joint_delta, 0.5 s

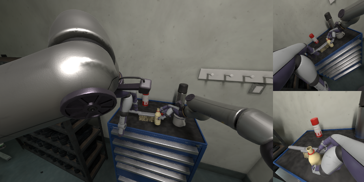R joints -14 28 83 30 32 3, 593 -40 1071, -7 76 -64, 100 5 -5, 13, tips 16 24 137, 25 75 138, 5 32 78, -11 28 71. L joints -66 -2 94 -40 87 57, 307 94 1266, 0 0 -100, -100 6 0, 106, tips 17 12 136, 28 -115 137, 5 -116 138, -18 -116 134. Camera 61 18 1480, 90 17 -40, 19 -98 0

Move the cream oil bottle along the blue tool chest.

R549514545686507250487t504518496i498482495m500500500r500500500 L499500500499501500500
